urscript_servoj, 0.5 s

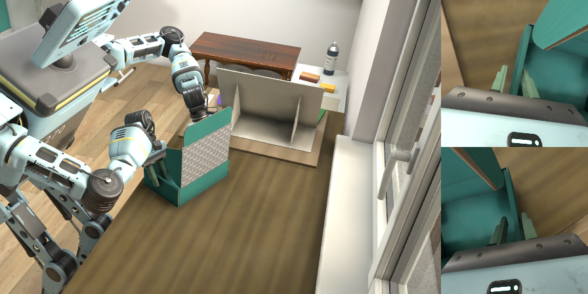R joints 94 -5 -88 103 40 -115 118, 406 77 59, 45 -16 -88, -35 -94 -1, 30. L joints 121 72 -109 124 61 -52 42, 494 309 63, 43 -16 -89, -35 -94 0, 30. Torso joints 355. Base. Camera 950 -975 1002, -26 79 -56, 93 35 7
servoj([1.6448, -0.0957, -1.5286, 1.7937, 0.6918, -2.0083, 2.0590]) # right
rq_move(186) # right
servoj([2.1135, 1.2564, -1.9094, 2.1577, 1.0578, -0.9060, 0.7247]) # left
rq_move(185) # left
set_torso([0.355])
set_base([0.000, 0.000, 0.0000])

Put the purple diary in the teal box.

servoj([1.8780, 0.0589, -1.5223, 2.0225, 1.0987, -1.9225, 2.2322]) # right
servoj([2.3553, 1.3432, -1.7925, 2.1284, 1.4677, -1.2495, 0.5210]) # left
set_base([0.000, 0.000, -0.0002])
